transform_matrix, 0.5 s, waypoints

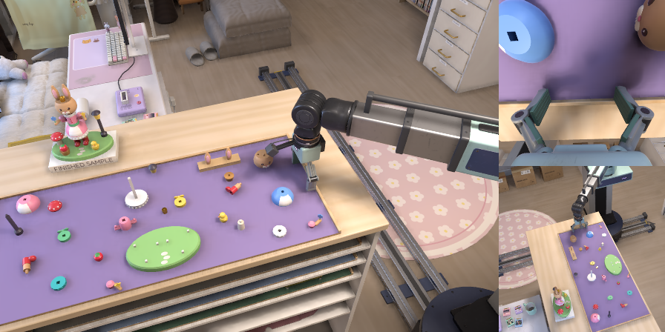R 547 -406 851, 1 0 -100, -1 -100 0, 96. Base. Camera 875 295 1669, -17 -68 -71, -96 28 -4
matrix: 1.000 -0.007 0.008 0.547 -0.007 -1.000 0.001 -0.406 0.008 -0.001 -1.000 0.851; gripper: 0.096
base: 0.000 0.000 0.000

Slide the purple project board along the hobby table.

matrix: 1.000 -0.004 -0.001 0.476 -0.004 -1.000 0.002 -0.405 -0.001 -0.002 -1.000 0.851
base: 0.000 0.000 -0.001
